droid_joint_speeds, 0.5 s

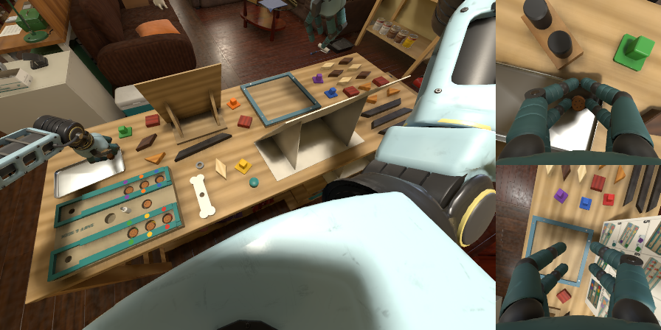R joints -42 134 30 62 -73 84 -10, 543 -532 291, 6 -34 -94, -98 -17 0, 32, tips 19 -24 131, 19 24 131, -19 24 131, -19 -24 131. L joints 88 32 -115 59 -99 49 -38, 674 284 27, 41 11 -91, 26 -97 0, 1, tips 19 10 128, 19 -7 127, -19 -17 130, -19 18 130. Torso joints 775. Base. Camera 112 -32 557, 43 -23 -88, -47 -88 0

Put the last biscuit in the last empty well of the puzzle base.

[0.02, -0.01, 0.00, 0.02, -0.01, 0.01, 0.01, 0.71, 0.000, 0.000, 0.000, 0.000, 0.000, 0.000, 0.000, 0.000, 0.000, 0.000, 0.000, 0.000, 0.34, 0.36, -0.15, 0.68, -0.09, 0.05, 0.12, 1.00, 0.000, 0.000, 0.000, 0.000, 0.000, 0.000, 0.000, 0.000, 0.000, 0.000, 0.000, 0.000, -0.002, 0.000, 0.000, 0.000]
